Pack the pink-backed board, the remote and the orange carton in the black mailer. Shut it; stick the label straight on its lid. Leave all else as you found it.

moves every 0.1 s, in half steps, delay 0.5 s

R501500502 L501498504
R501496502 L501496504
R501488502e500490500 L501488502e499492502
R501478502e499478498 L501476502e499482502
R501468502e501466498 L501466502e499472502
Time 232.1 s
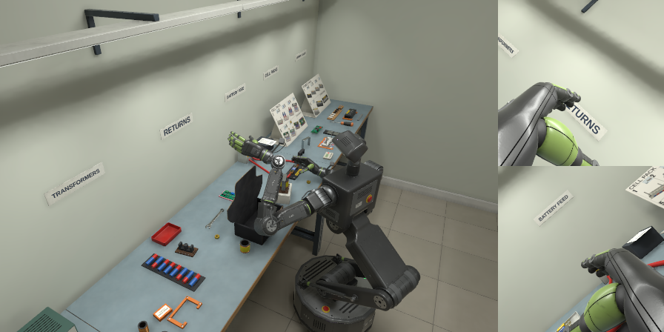C531 R570770695404494471475464590096t515488623i521606624m504606625r487607622l472604602e678831673 L489681619449483584574541553096t515512623i521394624m504394625r487393622l472396602e515755542

R501460502e500460500 L501458504e500462500
R502450501e495456504 L503450503e503448497
R502448501e493458504 L503448503e505444495
R501450504e492460502 L501450504e503448495
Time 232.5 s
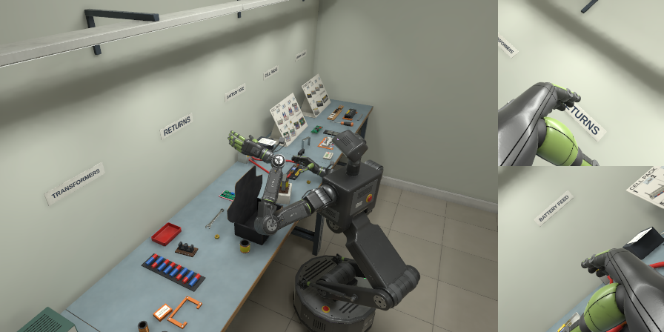C531 R570768695404494471475464590096t515488623i521606624m504606625r487607622l472604602e678830673 L489680619449483584574541553096t515512623i521394624m504394625r487393622l472396602e515754542

R501456504e496460501 L501454502e502456499
R501462502e500460500 L501460502e499464502
R501464502e501460498 L501464504e497468503
R501460502e499460498 L503458503e499464502
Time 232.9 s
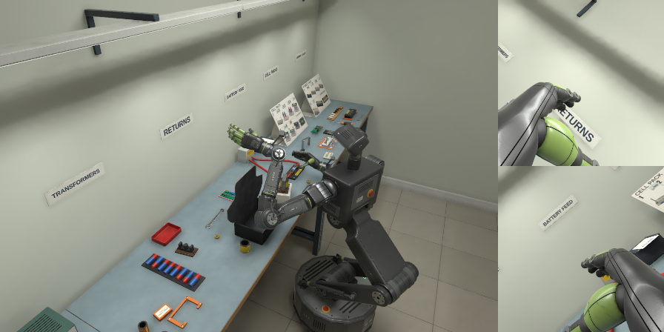C531 R570757695404494471475464590096t515488623i521606624m504606625r487607622l472604602e678819673 L489669619449483584574541553096t515512623i521394624m504394625r487393622l472396602e516741541

R501456502e498458501 L503454503e500458500
R502458501e500458500 L502456501e499462502
R502458501e499458498 L501458502e498462501
R501458502e499458498 L501456502e500460500
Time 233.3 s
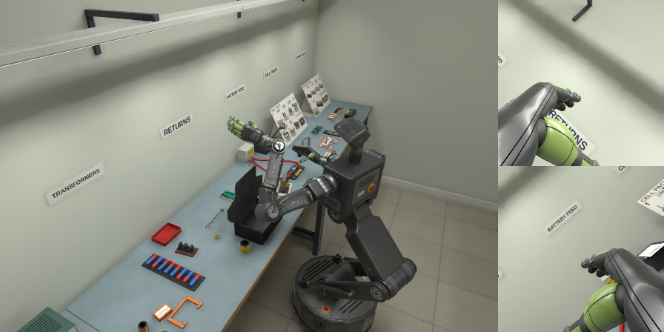C531 R570749695404494471475464590096t515488623i521606624m504606625r487607622l472604602e677813674 L489661619449483584574541553096t515512623i521394624m504394625r487393622l472396602e516734541

R501456502e498456501 L501456504e500458500
R502458501e500458500 L503456503e499460502
R502458501e499460498 L503458503e499462502
R502458501e498458499 L502456501e498462501
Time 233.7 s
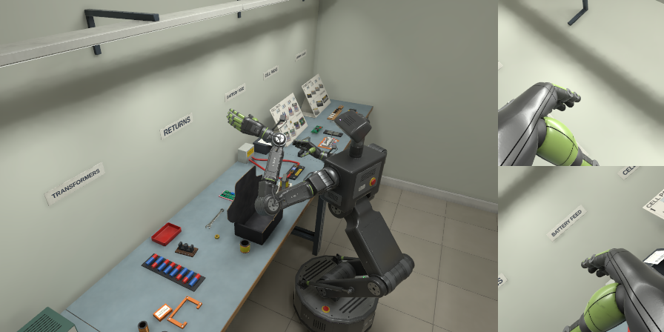C531 R570739695404494471475464590096t515488623i521606624m504606625r487607622l472604602e677802674 L489651619449483584574541553096t515512623i521394624m504394625r487393622l472396602e516723541

R501458502e500458500 L502458501e499462502
R501458502e500458500 L502456501e499462502
R502458501e499458498 L503458503e499462502
R502462501e503458497 L502460501e497468505
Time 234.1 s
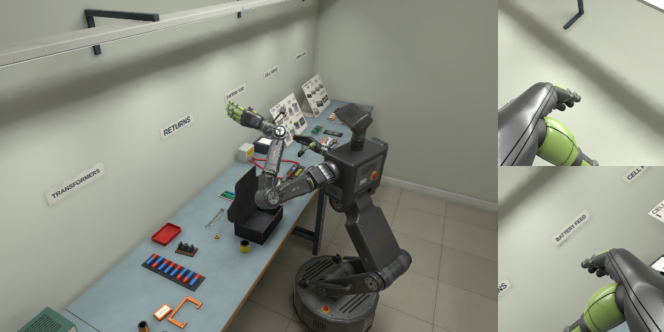C531 R570730695404494471475464590096t515488623i521606624m504606625r487607622l472604602e677793674 L489642619449483584574541553096t515512623i521394624m504394625r487393622l472396602e516714541

R502468501e507458494 L502468501e492480510
R502478501e507470494 L502478501e492488510
Re501486498 L502486501e497494505
hold
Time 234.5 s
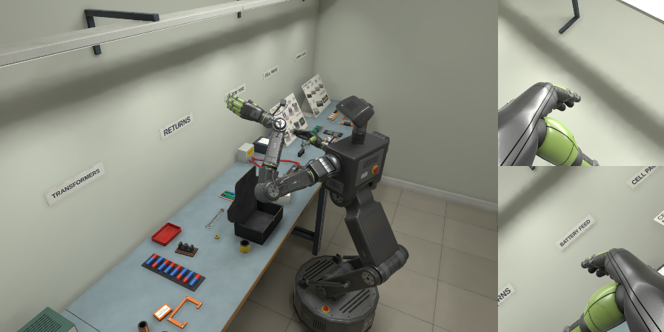C531 R570721695404494471475464590096t515488623i521606624m504606625r487607622l472604602e677784674 L489633619449483584574541553096t515512623i521394624m504394625r487393622l472396602e516705541

hold
hold
R502496499
hold
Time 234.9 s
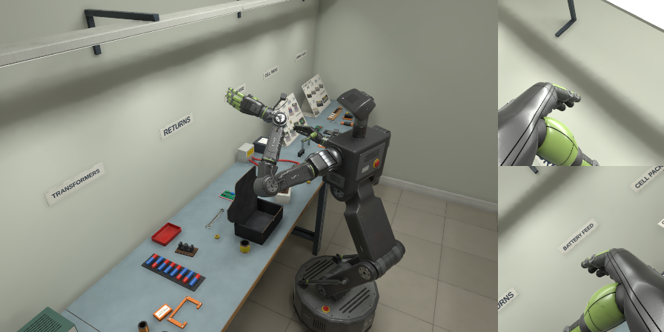C531 R570717695404494471475464590096t515488623i521606624m504606625r487607622l472604602e679777673 L488628619449484584575541553096t515512623i521394624m504394625r487393622l472396602e515702542

Ri499500500m500496500 L502498501
Ri497500500m500476497r500484501l500495502
Ri496500500m501450480r500456492l502471507
Ri495500500m502446456r502439465l506443491
Rm502468458r503455448l507443463
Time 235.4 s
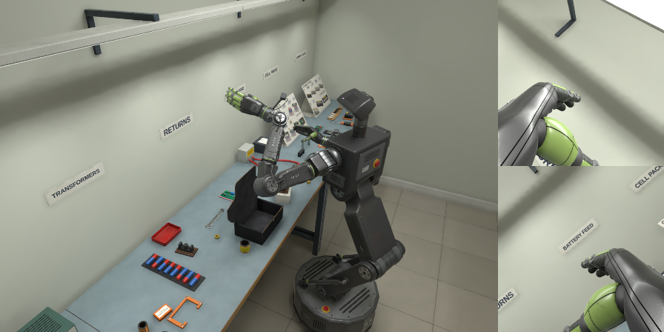C531 R570717695404494471475464590096t515488623i521606624m504606625r487607622l472604602e678777673 L488628619449483584575541553096t515512623i521394624m504394625r487393622l472396602e515702542

Rm501489475l504470455
Rl500494469
Rm500499495l500500491
Rr500500496l501500496
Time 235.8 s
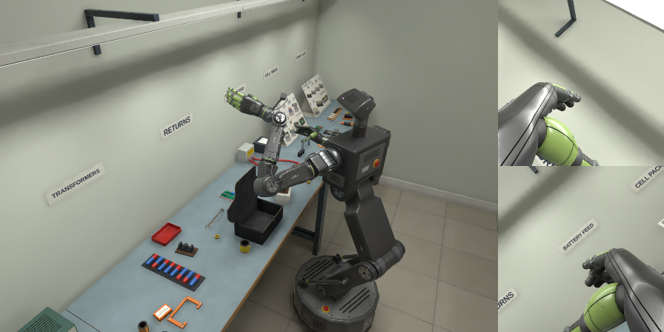C531 R570717695404494471475464590077t515488623i517605624m505554603r488559610l474570608e678777673 L488628619449483584575541553096t515512623i521394624m504394625r487393622l472396602e515702542

hold
R503498503503498497500t500508502i500486502
R508500512515494486500t500512501i500483498
R514502521527490472500t500512501i500485496
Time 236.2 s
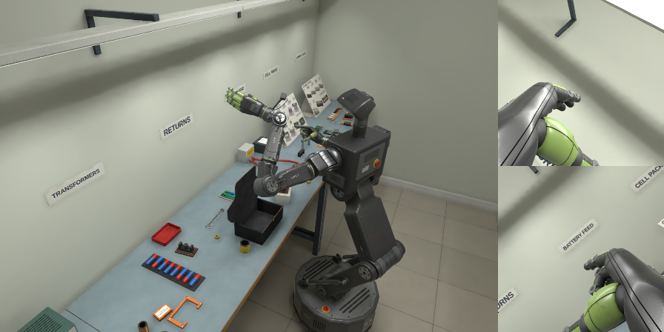C531 R570717695404494471475464590072t515488623i515605624m506543577r490540570l478539562e678777673 L488628619449483584575541553096t515512623i521394624m504394625r487393622l472396602e515702542

R519504532538486458500t500510498i501487484
R521506538546484450500t500509492i501489485
R519508540550482447500t500512485i501490490
R522510544551482444500t500510485i501490497
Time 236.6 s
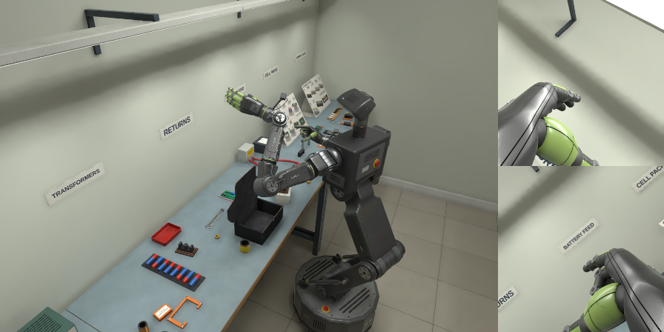C531 R570717696405500469471461588058t515495625i515592625m506544574r490540567l479539560e681775679 L488628619449483584575541553096t515512623i521394624m504394625r487393622l472396602e515702542

R529514552551484444500t501511490i501494500
R533518559550484447500t501511496i500496500
R538522569550482447500t500503500i500498499
R543526575550482447500t500504498i501492497m500500498r500501498l500500498
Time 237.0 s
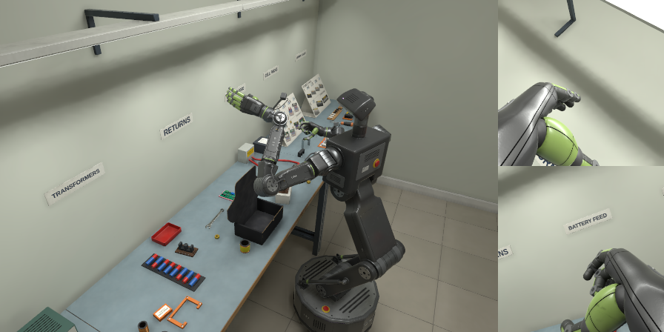C531 R574720702414536465450451572038t516508620i516577609m506544574r490540567l479539560e692757704 L489628619449483584574541553096t515512623i521394624m504394625r487393622l472396602e515702542

R548532582550482449500t500501499i500499500m501500500r500500499l500500499
R549538588548482449500t501503499m500500501
R550540592546482450500t501500500m500500501r500500501l500500501
R549540588545484452500t501502500
